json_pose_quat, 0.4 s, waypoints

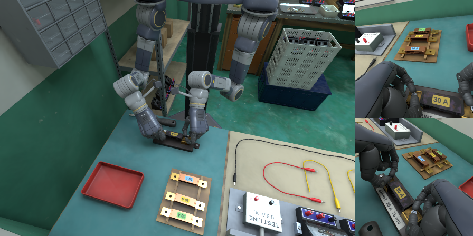R 460 -60 38, -21 31 -93, 83 56 0, 0, tips 18 35 106, 19 56 108, 7 44 65, -10 41 58, -21 41 53. L 463 38 39, 21 -31 -93, -83 -56 0, 0, tips 18 -35 106, 19 -56 109, 7 -43 65, -9 -40 58, -21 -40 53. Base. Camera 847 106 633, -62 -17 -77, -25 97 0
{"right": {"position": [0.460, -0.060, 0.038], "rotation": [0.167, -0.461, -0.867, -0.089], "gripper": 0.000, "thumb": [0.018, 0.035, 0.106], "index": [0.019, 0.056, 0.108], "middle": [0.007, 0.044, 0.065], "ring": [-0.010, 0.041, 0.058], "little": [-0.021, 0.041, 0.053]}, "left": {"position": [0.463, 0.038, 0.039], "rotation": [0.089, 0.866, -0.461, 0.170], "gripper": 0.000, "thumb": [0.018, -0.035, 0.106], "index": [0.019, -0.056, 0.109], "middle": [0.007, -0.043, 0.065], "ring": [-0.009, -0.040, 0.058], "little": [-0.021, -0.040, 0.053]}, "base": [0.000, 0.000, 0.000]}

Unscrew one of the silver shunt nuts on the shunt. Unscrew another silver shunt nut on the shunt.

{"right": {"position": [0.460, -0.060, 0.037], "rotation": [0.150, -0.608, -0.771, -0.117], "gripper": 0.001, "thumb": [0.018, 0.033, 0.106], "index": [0.019, 0.058, 0.108], "middle": [0.007, 0.044, 0.066], "little": [-0.022, 0.040, 0.053]}, "left": {"position": [0.461, 0.036, 0.039], "rotation": [0.120, 0.770, -0.609, 0.148], "gripper": 0.001, "thumb": [0.018, -0.033, 0.106], "index": [0.019, -0.058, 0.109], "middle": [0.007, -0.043, 0.066]}}
